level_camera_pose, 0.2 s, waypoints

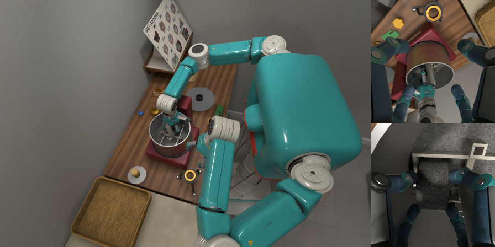R -107 873 527, 3 99 11, -89 8 -44, 52, tips 0 -33 122, 33 0 123, 0 32 123, -34 0 123. L 24 666 283, -24 96 12, -23 7 -97, 79, tips 0 47 123, 46 0 123, 0 -46 123, -46 0 123. Base. Camera 1885, -5 85 52, 100 5 0
R473718382503599511411508456052t500500500i500500500m500500500r500500500 L506666321476596512477507403079t500500500i500500500m500500500r500500500 B500500500

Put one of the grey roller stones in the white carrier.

R473718382504599511410508457055t500498500i502500500m500502500r499500500 Lt500499500
